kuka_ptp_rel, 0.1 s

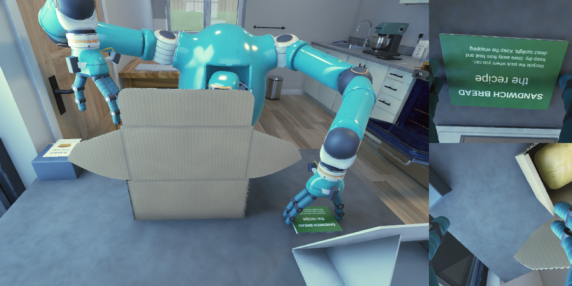R joints 84 86 -52 100 103 -104 -21, 434 -364 270, -1 0 -100, 53 85 -1, 116, tips 0 -67 145, 12 66 146, -12 66 146. L joints 84 44 -79 67 89 -76 -51, 573 192 14, 0 -1 -100, 2 100 -1, 126, tips 0 76 145, 12 -73 147, -12 -74 146. Torso joints 474. Base. Camera 988 -137 498, -86 10 -50, 9 100 4

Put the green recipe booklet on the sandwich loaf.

R: GRIP(116.4)
L: PTP_REL {A1 -0.04, A2 -0.07, A3 0.00, A4 -0.08, A5 -0.04, A6 0.05, A7 -0.02}
L: SET_thumb({thumb_x 0.0, thumb_y -4.9, thumb_z -0.2})
L: SET_index({index_x 0.0, index_y 5.3, index_z 0.1})
L: SET_middle({middle_x 0.0, middle_y 5.1, middle_z -0.5})
